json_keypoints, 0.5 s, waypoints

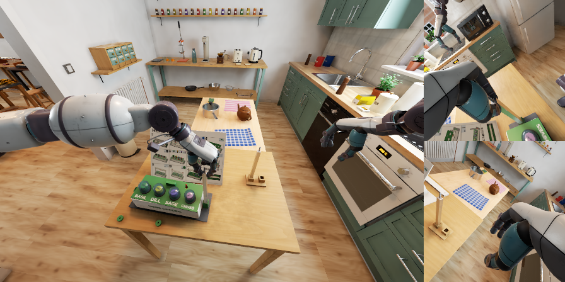R 598 -402 345, 0 0 -100, 98 19 0, 53, tips 21 21 154, 34 94 155, 9 94 155. L 482 76 278, -1 -1 -100, 3 100 -1, 1, tips 22 -42 153, 24 -72 154, 9 -56 78. Base. Camera 162 11 714, 75 9 -65, 12 -99 0
{"right": {"points": [598.5, -402.0, 464.7, 562.4, -408.9, 344.8, 633.7, -395.2, 344.5], "thumb": [21.0, 21.3, 153.5], "index": [33.9, 94.2, 154.8], "middle": [9.0, 94.3, 154.5]}, "left": {"points": [482.7, 77.7, 398.5, 482.4, 86.7, 278.3, 481.7, 65.2, 278.6], "thumb": [21.9, -42.1, 152.6], "index": [24.1, -71.9, 154.5], "middle": [8.6, -56.1, 78.1]}, "base": [0.0, 0.0, 0.000]}

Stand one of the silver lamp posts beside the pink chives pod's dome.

{"right": {"points": [598.0, -402.5, 464.7, 561.6, -409.4, 344.8, 633.4, -395.7, 344.5], "thumb": [21.2, 20.6, 153.6], "middle": [9.0, 94.7, 154.5]}, "left": {"points": [481.8, 78.9, 386.5, 482.2, 87.4, 266.4, 481.4, 67.4, 266.7], "thumb": [25.6, -66.1, 143.7], "index": [28.1, -48.6, 144.7], "middle": [8.6, -56.2, 78.0]}}
